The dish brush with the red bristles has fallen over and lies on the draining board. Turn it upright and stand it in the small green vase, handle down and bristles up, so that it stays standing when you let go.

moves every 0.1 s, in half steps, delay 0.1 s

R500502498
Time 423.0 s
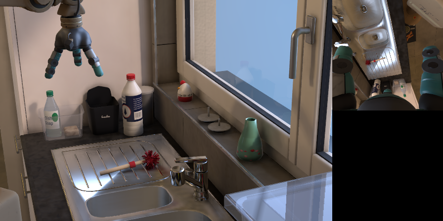C521 R430614632500600500411500545132t500420620i570540620m430540620e342548568

R503504504t500504500i497498500m503498500
R506510511502498500500t500507500i494496500m506496500
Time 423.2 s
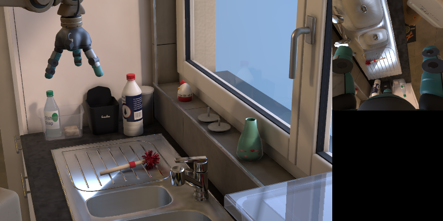C521 R430614632500600500411500545132t500420620i569540620m431540620e342548568

R515522528502494498500t500510500i491495500m509495500
R526534544501490496500t500511499i491495499m509495499
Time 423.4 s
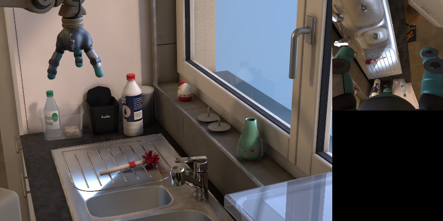C521 R431615634501600500410500544129t500425620i565537620m435537620e343548569

R535546559503488495500t500511499i491495499m509495499
R541554570505486495500t500511499i491495499m509495499
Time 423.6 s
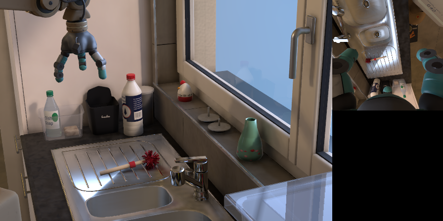C521 R434619639502600501408502540116t500432620i559534620m441534620e347548572

R542556574505484495500t500504501i495497501m505497501
R542558572505484493500t500514500i483490499m517490499
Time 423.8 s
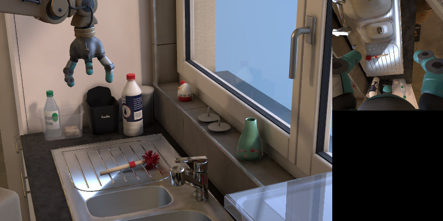C521 R439625647504600503406503535104t500438619i554531619m446531619e353549577

R542558572505484493500t500502500i498499500m502499500
R539560570505484493500t500507500i492496500m508496500
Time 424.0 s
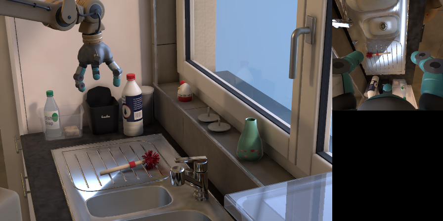C521 R443632655506600504404504529091t500443620i548528620m452528620e359551583

R539562570505484493500t500496500i505503500m495503500
R539564568505484493500
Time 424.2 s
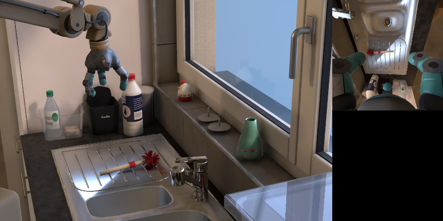C521 R448638663508600506403506523088t500444620i547527620m453527620e365554589

R541566566505484493500
R538566564505486493500
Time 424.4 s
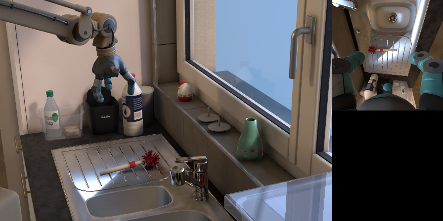C521 R452645671510599508402508517094t500442620i550529620m450529620e371558595

R536568564505486493500
R536570562505484493500
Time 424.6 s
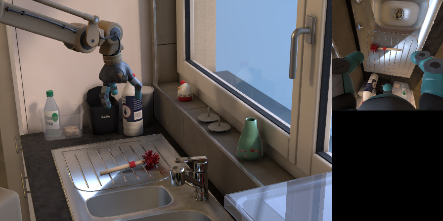C521 R457653678511599510401510512097t500441620i551529620m449529620e376562601

R536574560505484493500
R533576559505484493500
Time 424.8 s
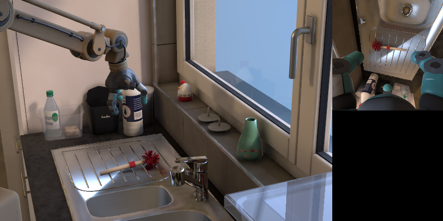C521 R461661685513598512401512506097t500441620i551530620m449530620e381568607

R531578555505484493500
R530580551504484491500
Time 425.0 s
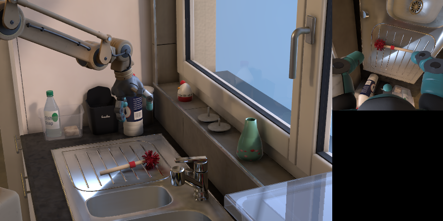C521 R465669692515598514401515500098t500441620i551530620m449530620e386574612

R527584546504486491500
R524588542503486493500
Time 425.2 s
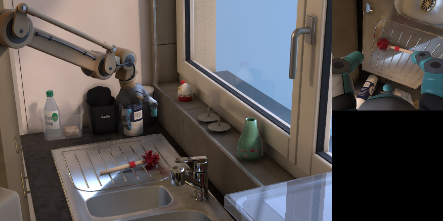C521 R468678698517597516402518494098t500441620i551530620m449530620e390581617

R521590537503486493500
R516594530505486493500
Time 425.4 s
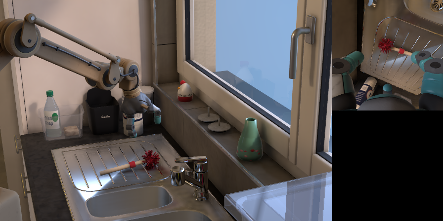C521 R471688703518597518403520489098t500441620i551530620m449530620e393589622

R510584519505486493500
R506570509503488493500
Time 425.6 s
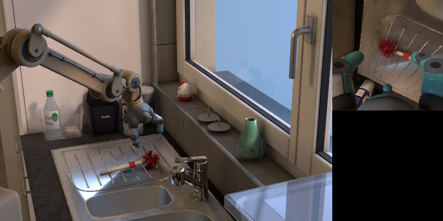C521 R473698706519596521404523485098t500441620i551530620m449530620e396597625

R502552502501492496500
R500532500502496498500
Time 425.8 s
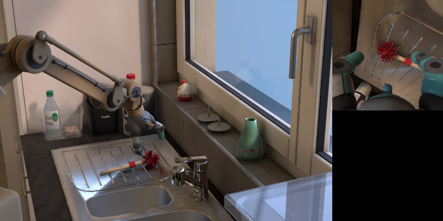C521 R473704707520595522405524481098t500441620i551530620m449530620e398602627

R498516498
hold
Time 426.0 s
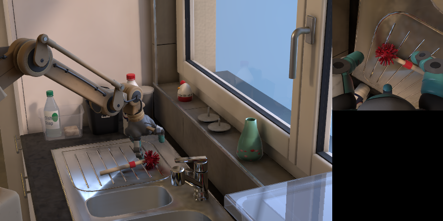C521 R473708707521595523405525480098t500441620i551530620m449530620e399604628

R500502498
hold
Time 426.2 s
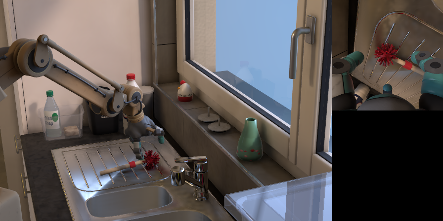C521 R473708707521595523405525480098t500441620i551530620m449530620e399605628

hold
hold
hold
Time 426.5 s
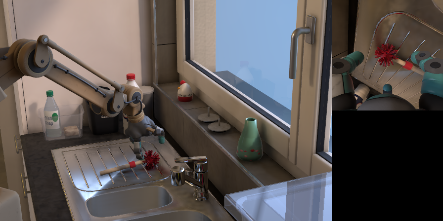C521 R473708707521595523405525480098t500441620i551530620m449530620e399605628

R497500496
hold
hold
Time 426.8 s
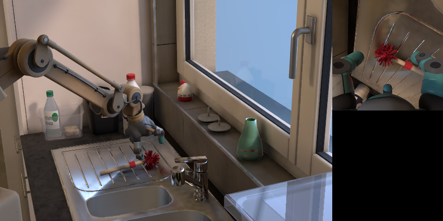C521 R473708707521595523405525480098t500441620i551530620m449530620e399605628

R500502498
R502510502
R507524503t500501500i499499500m501499500
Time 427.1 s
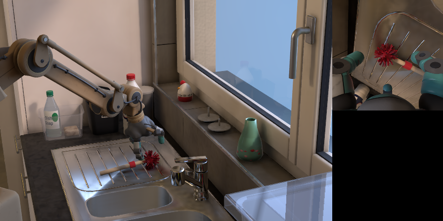C521 R473709707521595523405525480098t500441620i551530620m449530620e399605628

R512542508t500505500i496498500m504498500
R514556512t500508500i493496500m507496500
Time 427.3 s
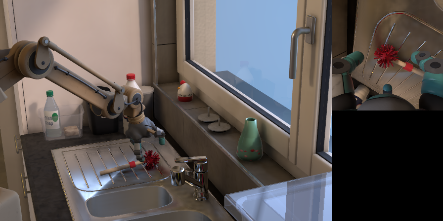C521 R474710707521595523405525480098t500441620i551530620m449530620e399607628

R512556512500502500500t500511500i491495500m509495500
R510550508t500503500i496498500m504498500
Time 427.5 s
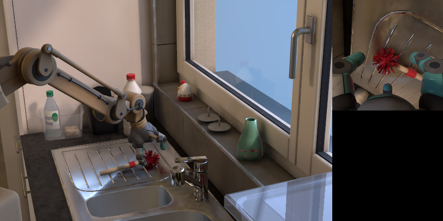C521 R475715708521595523405525480094t500443620i550529620m450529620e401613630

R505534505i500500499m501500500
R503520504t500502500i499499500m502499500
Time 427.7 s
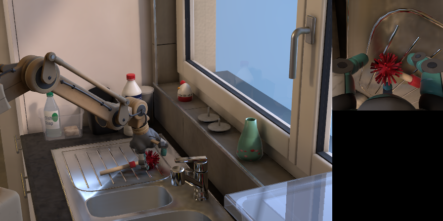C521 R477722710521595522405525481081t500450620i544526620m456526620e402619631

Rt500502500i498499500
R500502500t500507499i491495499m509495499
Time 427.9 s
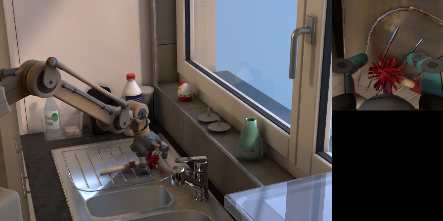C521 R477724710521595522405525481082t500448620i545526620m455526620e402622631

Rt500501500i499499500m501499500
Rt500504500i498499500m503499500
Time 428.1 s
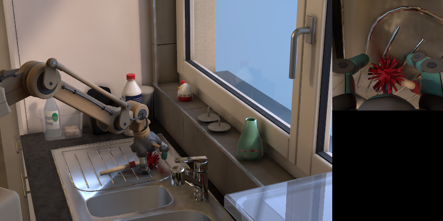C521 R477725710521595522405525481077t500451620i543525620m458524620e402622631

Rt500505500i497498500m503498500
Rm504497500
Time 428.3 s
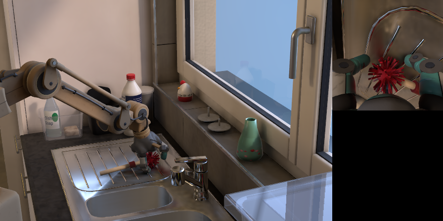C521 R478725710521595522405525481073t500453620i541524619m460523620e402622631

Rt500505500i496498500m505497500
Rt500505500i496498500m505497500
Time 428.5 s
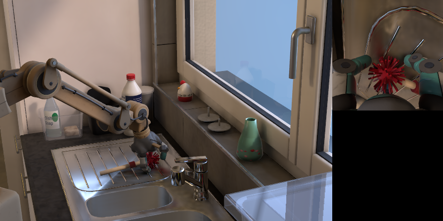C521 R478725710521595523405525481068t500456620i539523619m462522620e402622631

Rt500505500i496498500m504497500
Rt500505500i496498500m505497500
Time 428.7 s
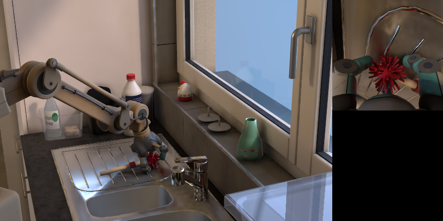C521 R478725710521595522405525481063t500459620i537521619m464521620e402622631

Rt500501500i499500500m502499500
Rt500505498i493496498m507496497
R498502498t500510496i488493495m513492494
Rt500513495i484491493m517490492
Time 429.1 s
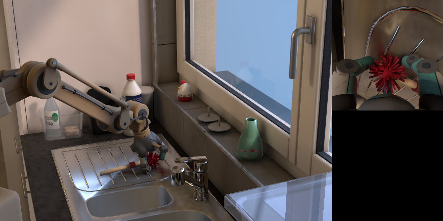C521 R478725710521595523405525481060t500460620i536521620m465520620e402622631

Rt500512495m516491492
hold
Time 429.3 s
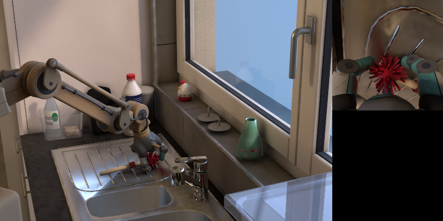C521 R477725710521595523405525481057t500462619i535520619m467519619e402622631

hold
R500490498m515491493
R500478498
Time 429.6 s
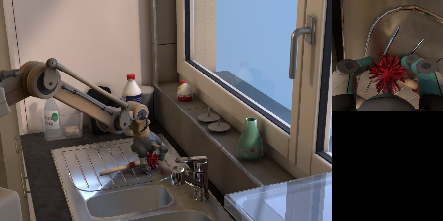C521 R477725710521595523405525481057t500462619i535520619m467519619e402622631

R501458496499504496500
R503438493498508490500
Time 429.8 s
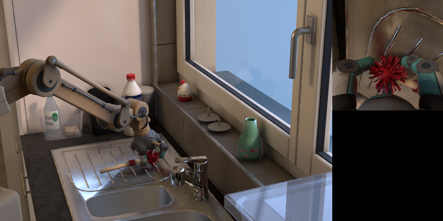C521 R478722710521595522405526481057t500462619i535520619m467519619e402621631

R504418489495514485500
R509404484494520479500
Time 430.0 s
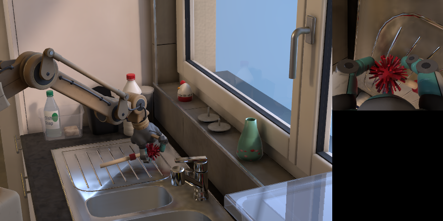C521 R478714710526594520406530484057t500462619i535520619m467519619e401615630

R516398477493524475500
R521398472495526471500
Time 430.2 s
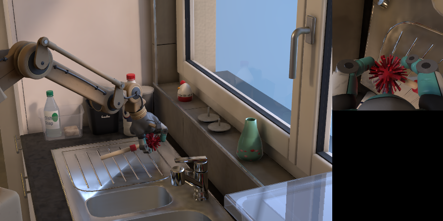C521 R480703708535592516408537491057t500462619i535520619m467519619e398607630

R527402469494524469500
R528404466494524469500
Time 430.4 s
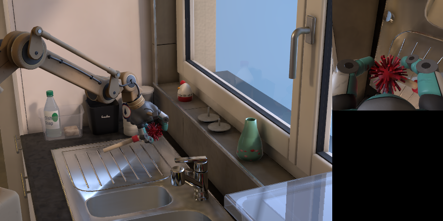C521 R482692705547588510412547499057t500462619i535520619m467519619e395599628

R532406464496524468500
R533410461496522466500
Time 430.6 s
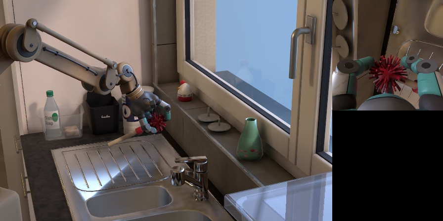C521 R486682701557582504418557505057t500462619i535520619m467519619e392593626

R537410457496520466500
R540412454495518464500
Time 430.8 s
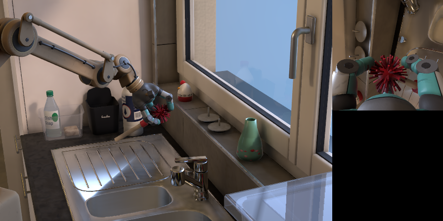C521 R490672697566575498426566511057t500462619i535520619m467519619e390589624

R544414451497516464500
R546416451497516462500
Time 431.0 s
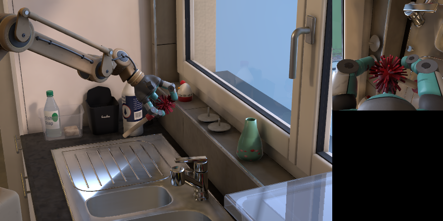C521 R494662692575566492436575514057t500462619i535520619m467519619e389585622

R549418448497514462500
R551418446497512462500
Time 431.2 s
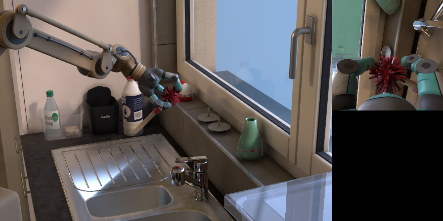C521 R499653687583555487447583517057t500462619i535520619m467519619e388583620

R555420443497508462500
R556424441497506464500
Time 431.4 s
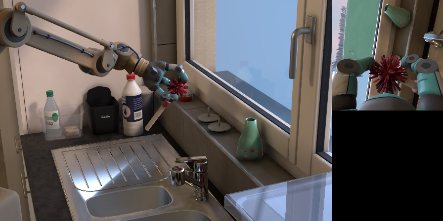C521 R505644681589543484460590518057t500462619i535520619m467519619e388581618

R560426440496504466500
R562428440496502466500
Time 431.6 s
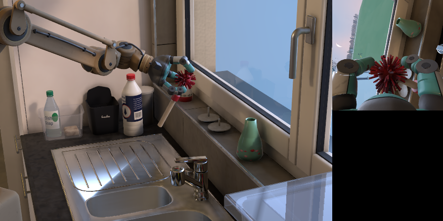C521 R511636675593532482471594517057t500462619i535520619m467519619e389579615

R564432437494500469500
R566434437494498469500
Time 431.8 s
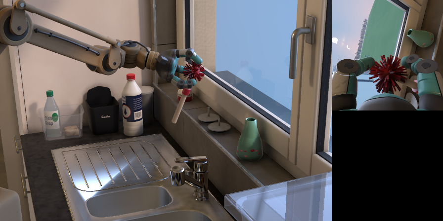C521 R518628668596520481483597516057t500462619i535520619m467519619e391578613

R570438436495498471500
R571442436495496474500
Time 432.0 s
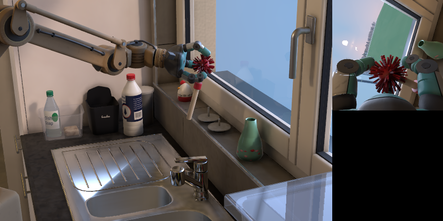C521 R525621662598509481493599513057t500462619i535520619m467519619e393578610

R576448437494494477500
R578454437492492479500
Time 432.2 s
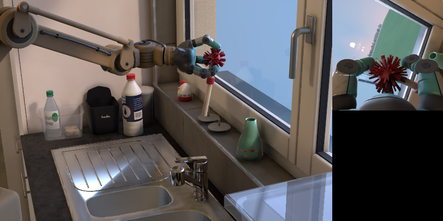C521 R533614655598501483501599511057t500462619i535520619m467519619e396579607

R578464441492492481500
R573474446495494485500
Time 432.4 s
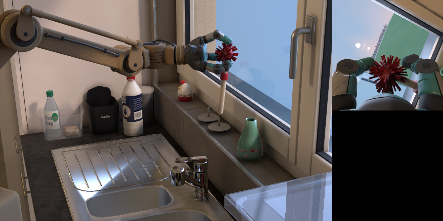C521 R542609649599493485508599509057t500462619i535520619m467519619e399580604

R563484458496496489500
R549494468496496491500
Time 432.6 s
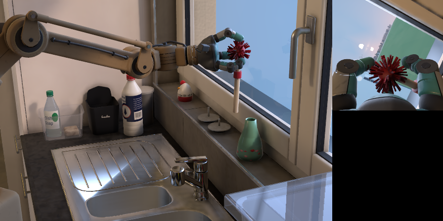C521 R550607643599489487512599507057t500462619i535520619m467519619e403583601

R532500478497496493500
R518500487
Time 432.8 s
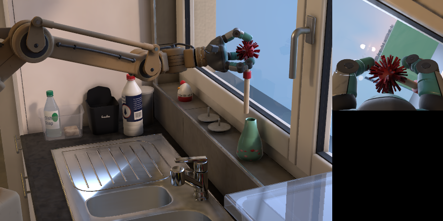C521 R554607641598486488515599506057t500462619i535520619m467519619e407587600

hold
hold
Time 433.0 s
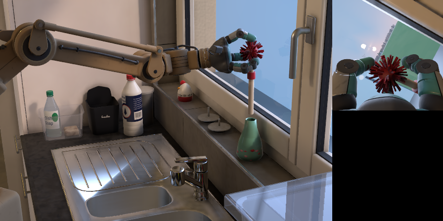C521 R557607640598485490516599506057t500462619i535520619m467519619e408588600

R498500498
hold
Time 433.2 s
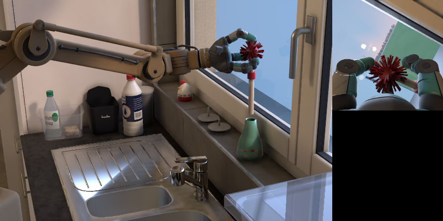C521 R557607640598485490516599506057t500462619i535520619m467519619e409588599

R498500500
R499502504
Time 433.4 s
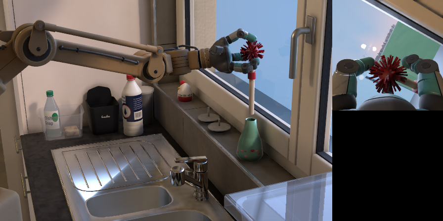C521 R557607640598485490516599506057t500462619i535520619m467519619e409589599

R499506508
R499514508500500502500
